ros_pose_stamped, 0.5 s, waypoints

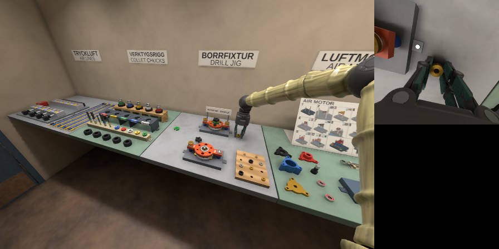R 850 -391 25, -1 0 -100, -39 -92 0, 27. Base. Head -2 31. Camera 140 -5 535, 86 -4 -51, -4 -100 0
pose: {position: {x: 0.8499, y: -0.3910, z: 0.0254}, orientation: {x: 0.980, y: -0.198, z: -0.004, w: 0.001}}
gripper: {position: 0.0270}
base: {forward: 0.0000, left: 0.0000, turn_left: 0.000}
head: {pan: -0.042, tilt: 0.538}

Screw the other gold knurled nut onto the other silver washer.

pose: {position: {x: 0.8282, y: -0.3714, z: 0.0476}, orientation: {x: 0.999, y: -0.036, z: -0.003, w: 0.001}}
gripper: {position: 0.0213}
head: {pan: -0.040, tilt: 0.538}
